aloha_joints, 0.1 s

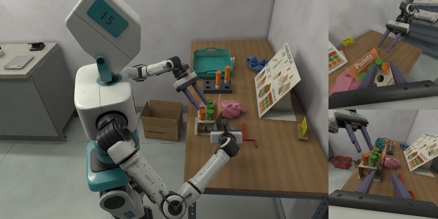R joints 31 38 -28 97 -87 59 -50, 538 -79 123, 30 85 -42, 95 -33 2, 60. L joints 42 41 -36 120 -109 71 -6, 481 53 170, 35 -68 -64, -88 -47 0, 48. Torso joints 387. Base. Camera 120 -895 966, 14 77 -63, 97 -23 -8
[0.737, 0.712, -0.630, 2.091, -1.899, 1.231, -0.108, 0.38, 0.547, 0.655, -0.490, 1.698, -1.518, 1.034, -0.871, 0.47, 0.387, 0.000, 0.000, 0.000]

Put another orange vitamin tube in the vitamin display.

[0.740, 0.768, -0.581, 2.105, -1.944, 1.239, 0.004, 0.38, 0.548, 0.655, -0.490, 1.698, -1.518, 1.035, -0.870, 0.47, 0.387, 0.000, 0.000, 0.000]
